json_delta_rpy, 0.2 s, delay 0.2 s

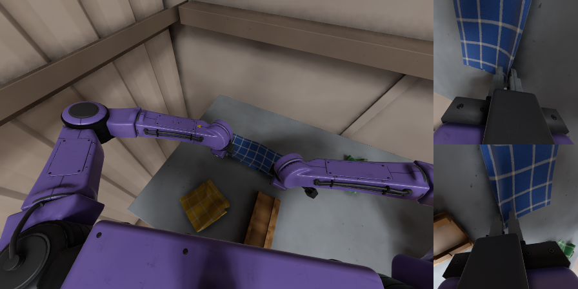R 386 -191 24, 31 -13 -94, 87 -36 34, 14. L 476 24 24, 32 -13 -94, -87 36 -35, 14. Base. Head 9 56. Camera 120 11 600, 55 8 -83, 15 -99 0

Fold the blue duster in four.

{"right": {"position": {"x": -8.8, "y": 3.4, "z": 4.2}, "rotation": {"roll": 2.4, "pitch": 5.7, "yaw": 0.2}}, "left": {"position": {"x": -9.3, "y": 3.5, "z": 4.1}, "rotation": {"roll": 2.7, "pitch": 5.6, "yaw": 0.1}}}
